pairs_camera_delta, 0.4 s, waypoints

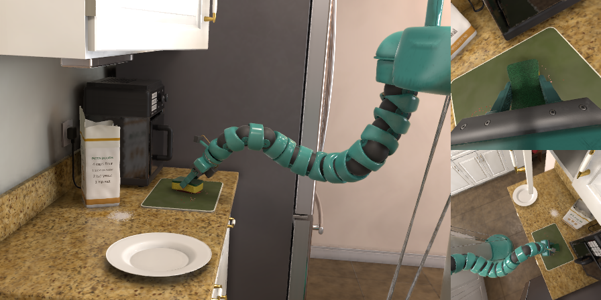R -131 112 1787, -64 65 41, 39 -18 90, 52. Camera 545, 5 -97 -22

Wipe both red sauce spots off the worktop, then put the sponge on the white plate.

position x=+1 y=+14 z=+4 grip=-1
